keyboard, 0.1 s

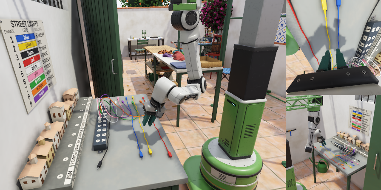R 6 473 777, -37 91 18, -91 -31 -28, 21. Base. Camera 562, -1 38 92, 100 3 0

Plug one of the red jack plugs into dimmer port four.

> d9 r6 s5 k6 j1
